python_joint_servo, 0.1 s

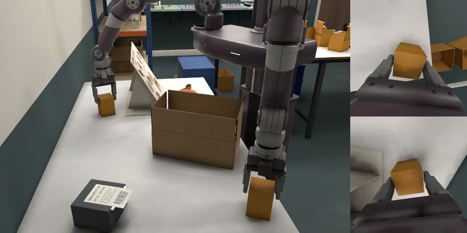R joints 41 66 35 48 0 31 57, 414 -495 839, 0 0 -100, 99 -14 0, 77. L joints 36 48 50 75 1 8 -1, 336 386 838, -1 -1 -100, -59 81 0, 77. Torso joints 851. Base. Camera 929 812 1397, -52 -74 -43, -82 58 -1
right.servo_j([0.715, 1.148, 0.609, 0.835, 0.001, 0.545, 0.992])
right.gripper.move(0.077)
left.servo_j([0.627, 0.836, 0.868, 1.308, 0.021, 0.137, -0.018])
left.gripper.move(0.077)
torso.move(0.851)
base.move(0.000, 0.000, 0.000)

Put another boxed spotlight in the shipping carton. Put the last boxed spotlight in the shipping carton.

right.servo_j([0.714, 1.150, 0.608, 0.834, -0.001, 0.548, 0.994])
right.gripper.move(0.058)
left.servo_j([0.625, 0.838, 0.864, 1.306, 0.013, 0.142, -0.008])
left.gripper.move(0.058)
base.move(0.000, 0.000, 0.001)
